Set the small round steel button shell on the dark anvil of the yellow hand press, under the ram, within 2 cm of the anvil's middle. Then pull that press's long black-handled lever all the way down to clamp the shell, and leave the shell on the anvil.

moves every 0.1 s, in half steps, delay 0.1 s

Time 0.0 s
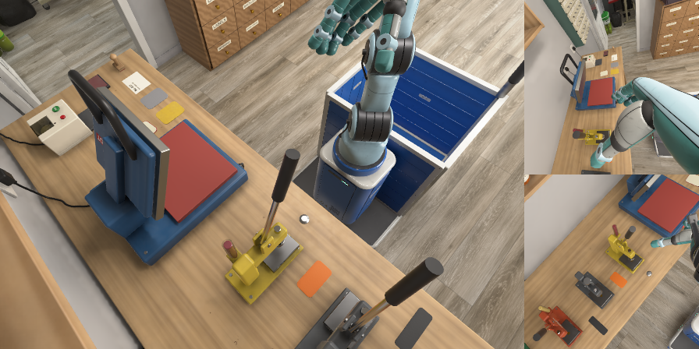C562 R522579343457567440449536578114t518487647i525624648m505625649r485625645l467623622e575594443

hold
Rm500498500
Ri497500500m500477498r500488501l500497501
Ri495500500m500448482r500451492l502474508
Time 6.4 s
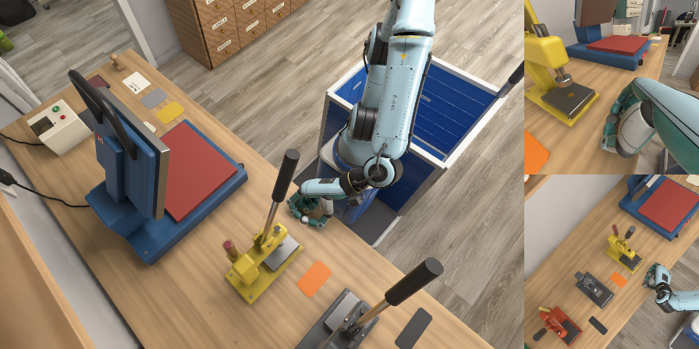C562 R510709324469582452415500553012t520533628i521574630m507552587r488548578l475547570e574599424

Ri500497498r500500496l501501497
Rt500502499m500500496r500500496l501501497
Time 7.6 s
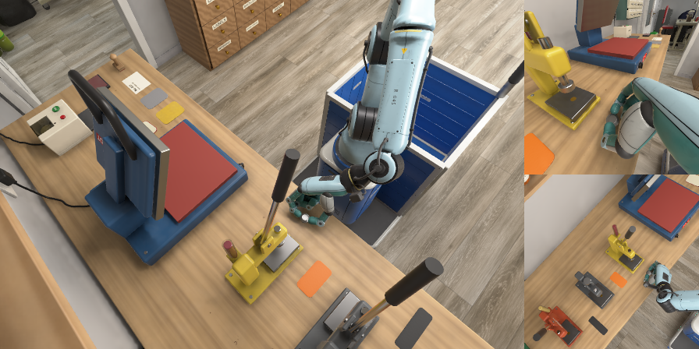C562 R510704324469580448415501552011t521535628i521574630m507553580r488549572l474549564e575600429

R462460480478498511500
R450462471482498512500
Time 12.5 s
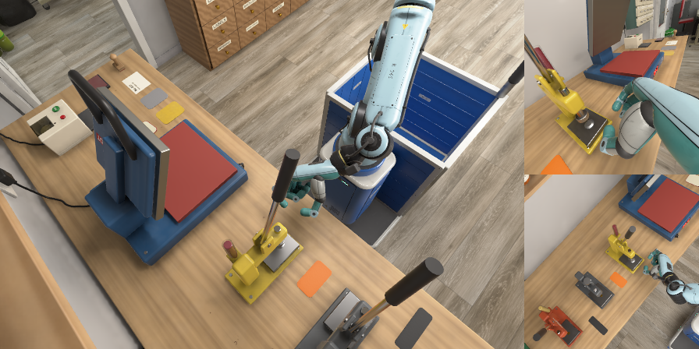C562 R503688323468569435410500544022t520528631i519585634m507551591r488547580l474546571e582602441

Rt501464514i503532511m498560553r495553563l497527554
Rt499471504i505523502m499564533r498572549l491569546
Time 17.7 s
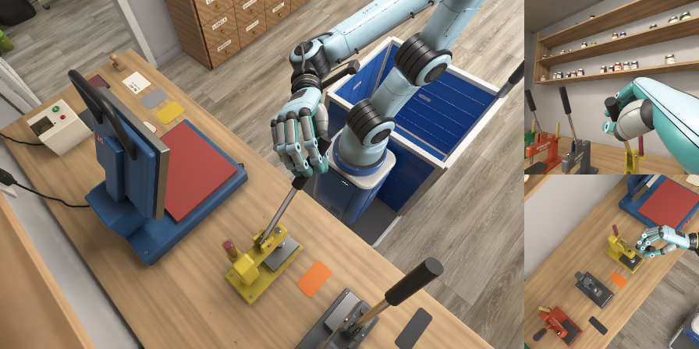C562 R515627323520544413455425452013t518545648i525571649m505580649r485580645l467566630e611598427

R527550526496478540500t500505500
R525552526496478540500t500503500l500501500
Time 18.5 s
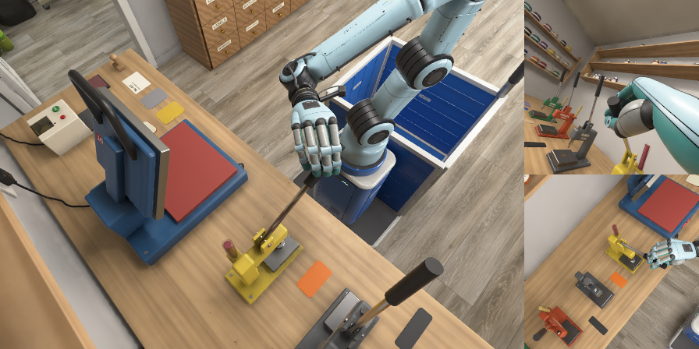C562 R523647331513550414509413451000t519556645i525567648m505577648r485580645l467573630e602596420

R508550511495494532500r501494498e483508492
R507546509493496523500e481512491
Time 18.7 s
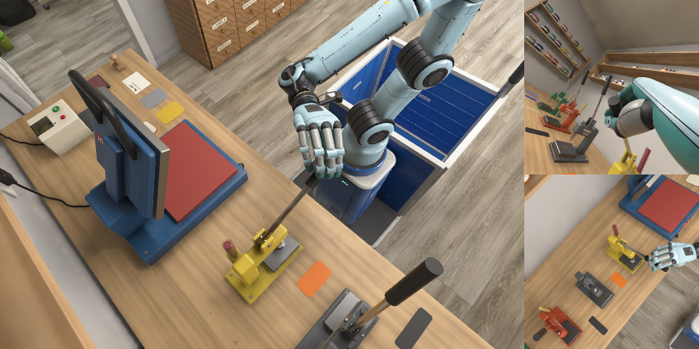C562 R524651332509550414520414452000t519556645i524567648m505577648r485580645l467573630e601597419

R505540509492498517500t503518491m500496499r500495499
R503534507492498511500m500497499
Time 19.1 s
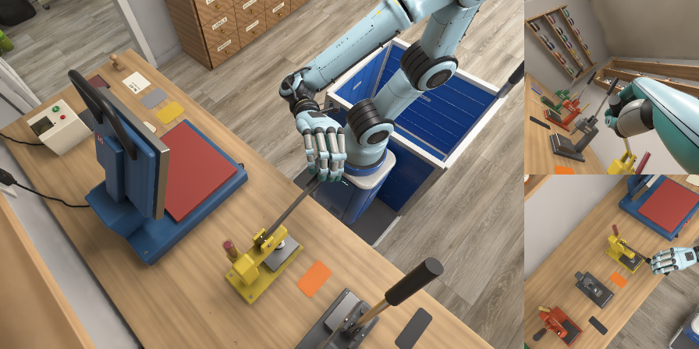C562 R524657333505545411529414458000t519557644i524568648m505577648r485581645l467573630e597597418

R499526504493500507500
R500526502493498503500r501493498e479506493
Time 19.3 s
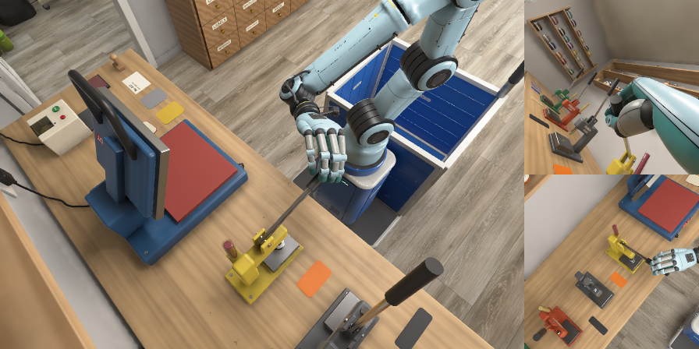C562 R524658333503543410532414460000t518560643i524571649m505577648r484583645l467573630e596598418

R500522502t503514493m500495498r501494498e484506496
R500518502500500500500i500484495r501494498e488504496
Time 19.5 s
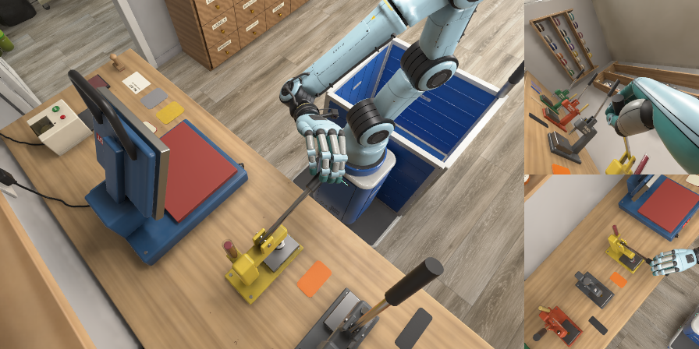C562 R524659333503542409533414462000t518563642i524573649m505577648r484585645l467573630e595598417

Rt502510495r501494498e488500496
Rr501495499
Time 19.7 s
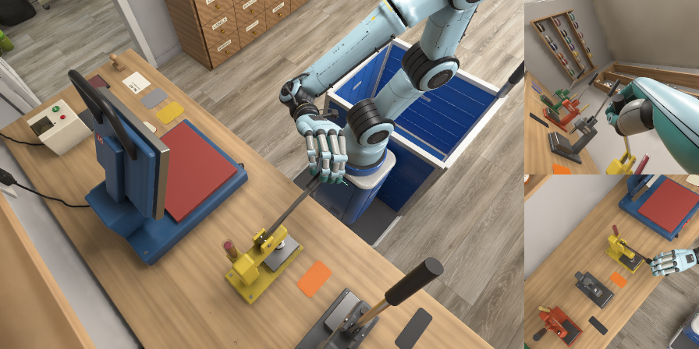C562 R524659333503543410533414461000t518564642i525573649m505577648r484585645l467573630e595598418

R500516502498500498500
hold
hold
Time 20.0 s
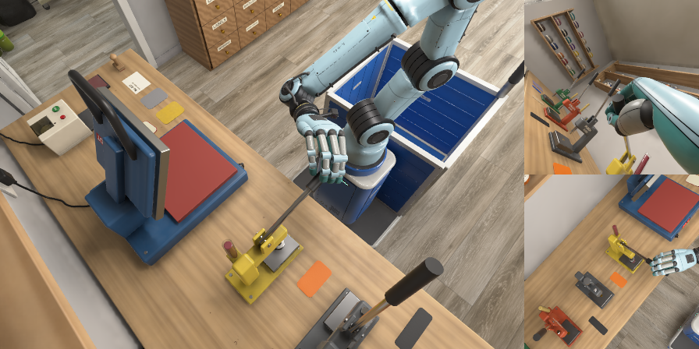C562 R524659333503543410532414460000t518564642i525573649m505577648r484586645l467573630e595598418

R498502500503500494500t501505497i500490497m500497499r501497499
R496486499508500489500t500501500i500499500m500499500r500499500
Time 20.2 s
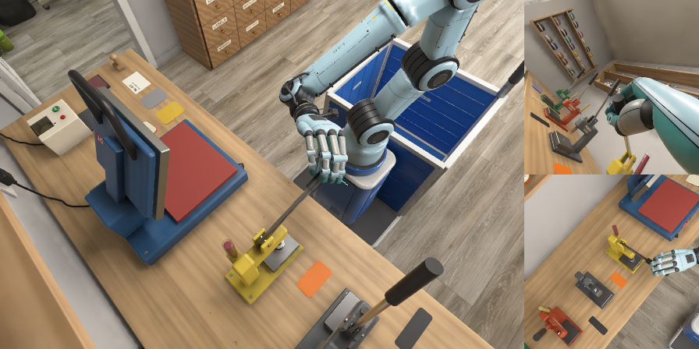C562 R524659333504544410532414460000t518563642i525573649m505577648r484586645l467573630e596598418

R494462497515500480500t500499500i500501500m500501500r500501500l500501500
R491442493518502474500
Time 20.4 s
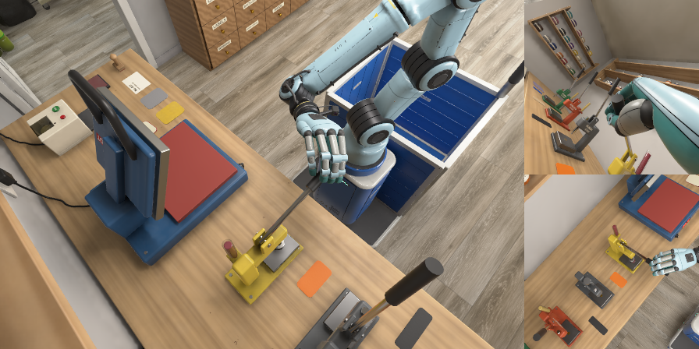C562 R524657333506547412528414456000t518562642i525574649m505578648r484587645l467573630e598598418

R487434490515504466500t500499500i500501500m500501500r500501500l500502500
R486436488508508459500t500499500m500501500l500502500
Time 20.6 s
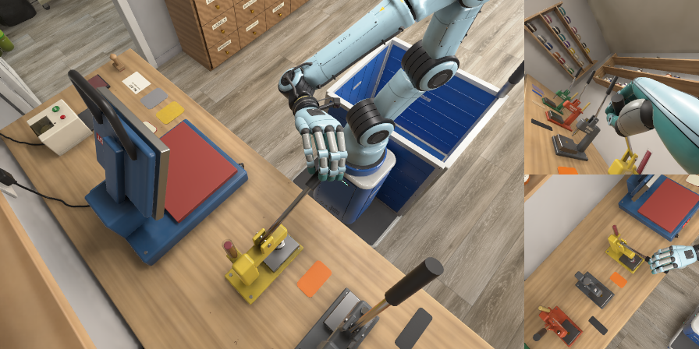C562 R524651332510551415519415451000t518562642i525576649m505579648r484588645l467574630e602598419

R482440485503510454500t500496501i499504500m500505500r500504500l500505500
R480440485501512454500t500481504i499508500m500510500r500507499l500509500
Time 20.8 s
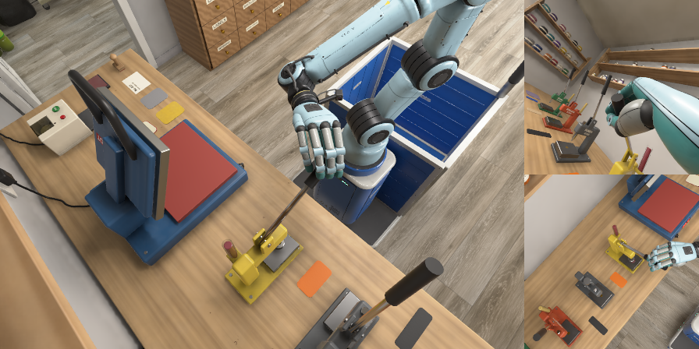C562 R523646331515551415506414449001t518561642i525578650m505581649r484589645l467576630e603598420

R478442483503514454500t500472505i499512499m500513500r501508499l500511500
R478442481502516456500t500470505i500514499m500515500r501510499l500511500
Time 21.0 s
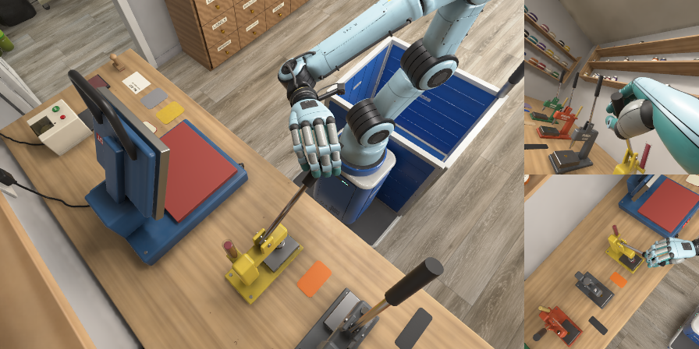C562 R521641329519549415493414449024t518546646i524585649m505589649r484595645l467583630e605598421

R477444479502518456500t500476502i500515498m500514500r501510500l500511500
R477446477502520456500t500482501i500515499m500511501r500510500l500511500
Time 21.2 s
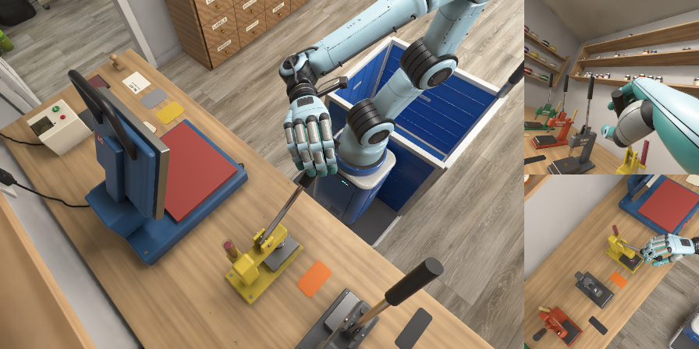C562 R519636327521548415479417448051t518528648i524595648m505598649r485601644l467590630e607599423

R475448474504522456500t500485500i500514499m500508500r500510500l501508500
R474448472506522458500t500487500i501514499m500508500r500510500l501509500
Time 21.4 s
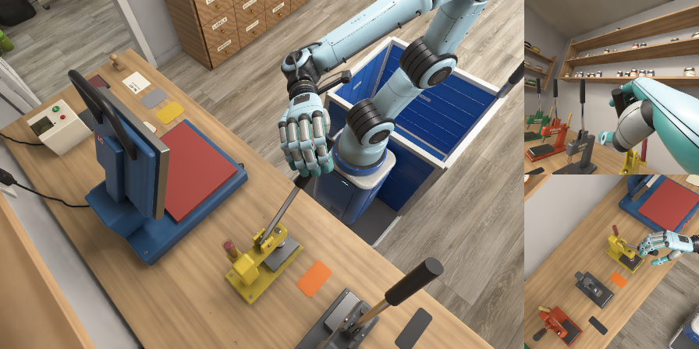C562 R518632326522546414468420449064t518521648i524603648m505603649r485606645l467596630e608599424

R470450471506524460500t500487500i501513499m500509500r500511500l500511499
R468452469506526460500t500488500i501512499m500511500r500510500l500511498
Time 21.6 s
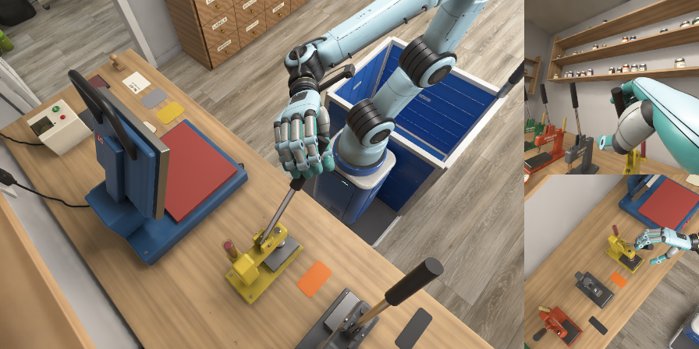C562 R514627323523545414453428450083t518511648i525615647m505610649r485614645l467603630e610599427

R468456469508528461500t500488500i500511499m500511500r500511500l500510497
R468456467507528463500t500490500i500509500m500510500l500508497
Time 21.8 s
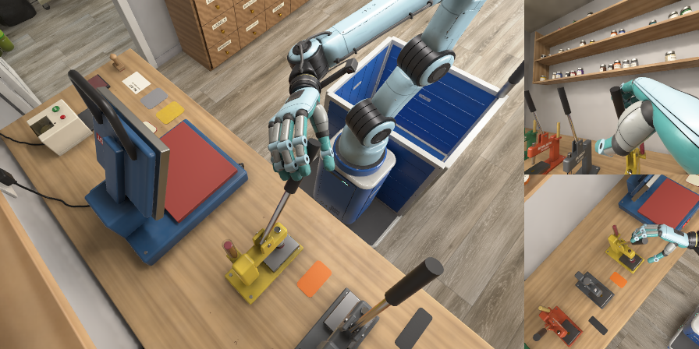C562 R511623320522544413440436452099t518503648i525623646m505617649r485621645l467610628e611600430

R467460465509528465500i500504501m500505500
R465462465509528467500i500499502m500501500l500503499
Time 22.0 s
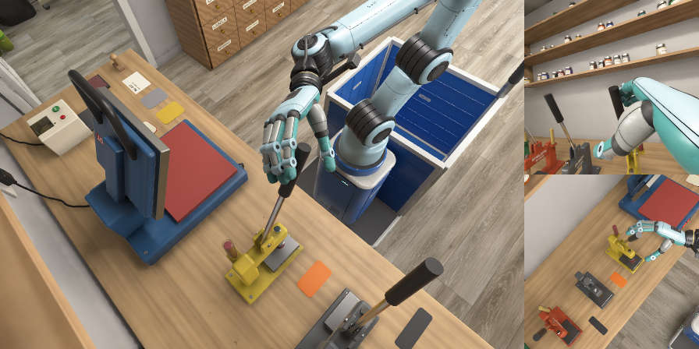C562 R508620317520545413430444456110t518498648i525629646m505622649r485625645l467614626e610600433

R461462464510524471500i500494502m500498500
R458460470511518477500i500493502m500497500r500499500
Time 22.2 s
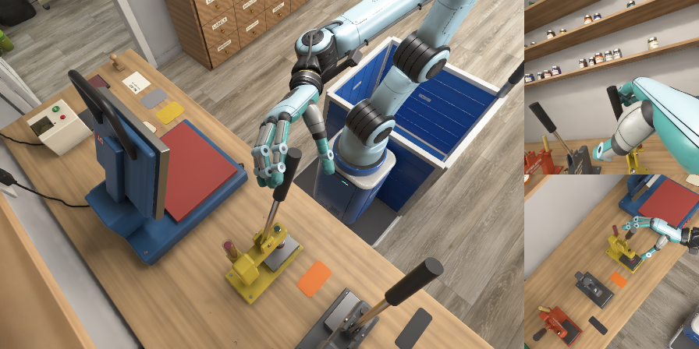C562 R505617314518546413422453459109t518497648i525626648m505621649r485625645l467616626e608599434

R459456488513512482500i500492501m500497500r500498500
R464452513512510484500i500494501m500497500r500497500
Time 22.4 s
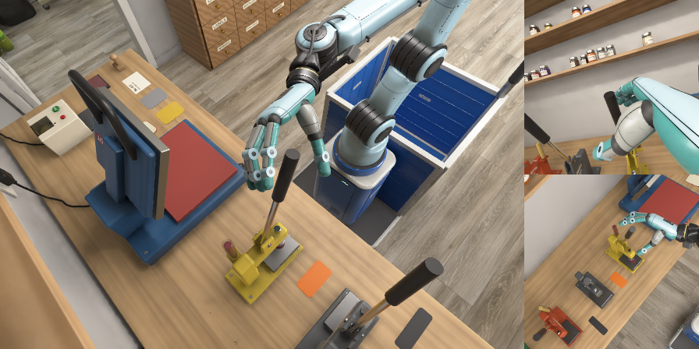C562 R501613311518548414418459460105t518497648i525621649m505619649r485624645l467616626e605598434

R472452538510508485500i500494501m500497500r500497500
R482454558508506489500m500497500r500497500
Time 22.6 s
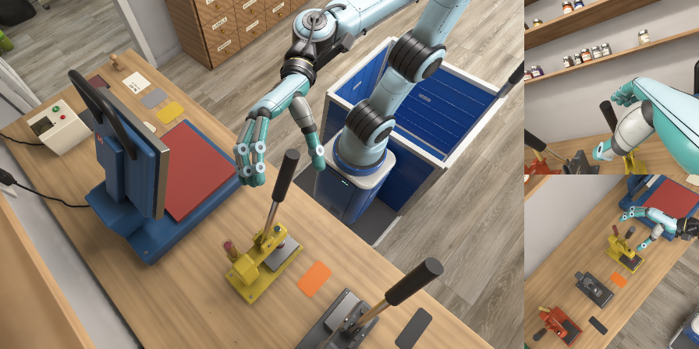C562 R499609314518550415415465461102t518497648i525617649m505617649r485622645l467616626e606597432

R499452579505502495500i500498500m500497500r500497500
R517448593r500497500
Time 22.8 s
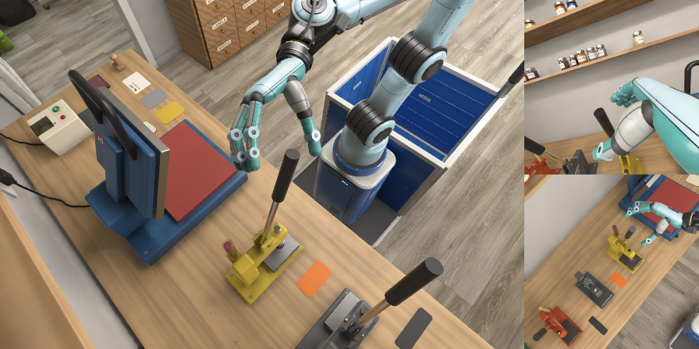C562 R498605321518551416413468462101t518497648i525615650m505616649r485620645l467616626e609598430

R533448598r500497500
R544454591
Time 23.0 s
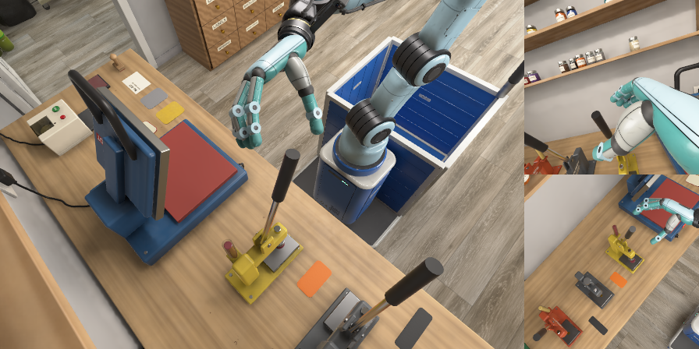C562 R500600330518551416413468462100t518497648i525615649m505615649r485618645l467616626e616600427

R542464575r500497500
R537474556
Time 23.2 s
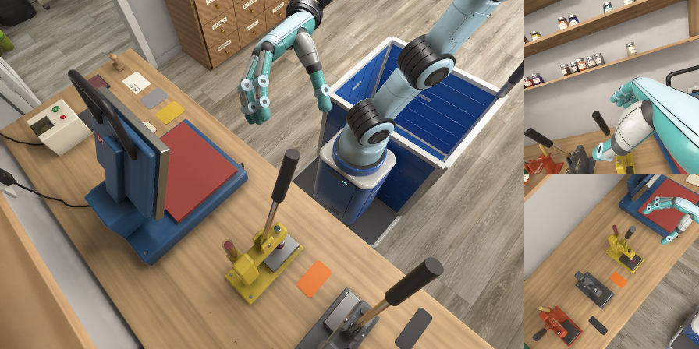C562 R504597337518551416413468462100t518497648i525615649m505615649r485617645l467616626e622602424

R524486532
R512494514
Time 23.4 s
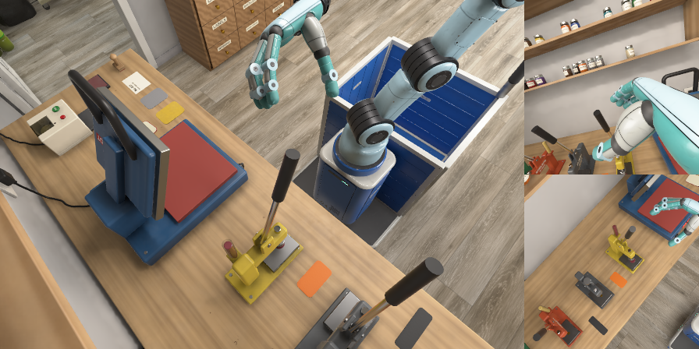C562 R507595341518551416413468462100t518497648i525615649m505615649r485616645l467616626e625603422

hold
hold
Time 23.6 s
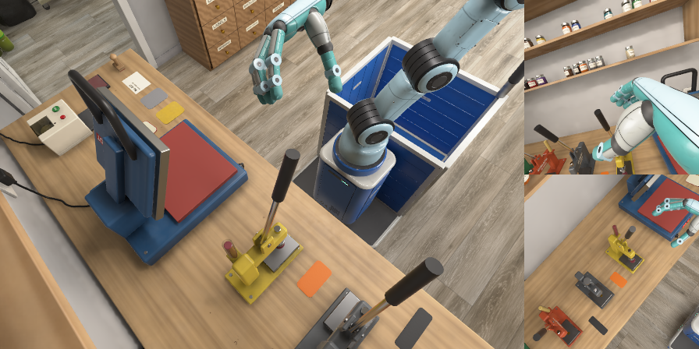C562 R507595341518551416413468462100t518497648i525615649m505615649r485616645l467616626e626603421

hold
hold
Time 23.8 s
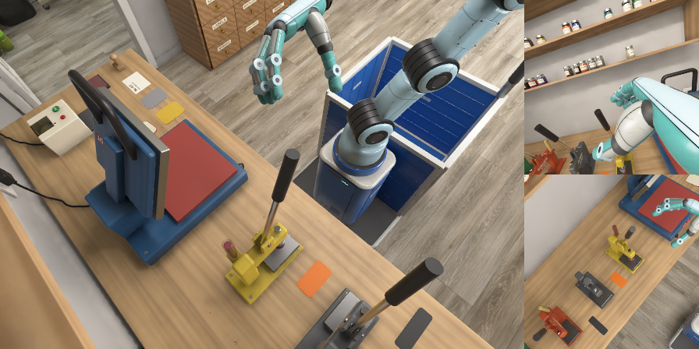C562 R507595341518551416413468461100t518497648i525615649m505615649r485616645l467616626e626603421

hold
hold
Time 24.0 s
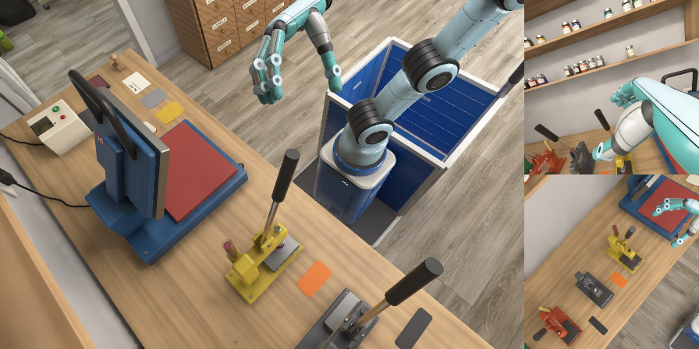C562 R507595341518551416414468461100t518497648i525615649m505615649r485616645l467616626e626603421

hold
hold
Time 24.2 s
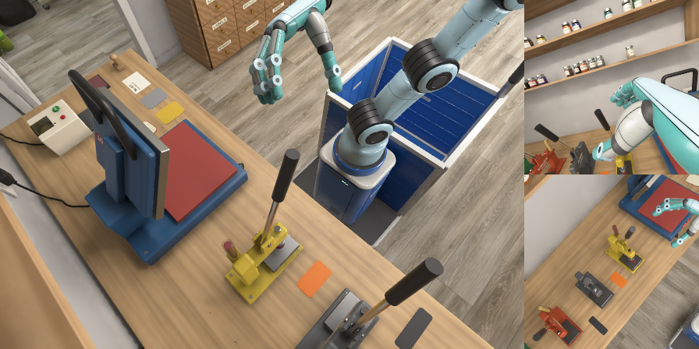C562 R507595341518551416414468461100t518497648i525615649m505615649r485616645l467616626e626603421

done
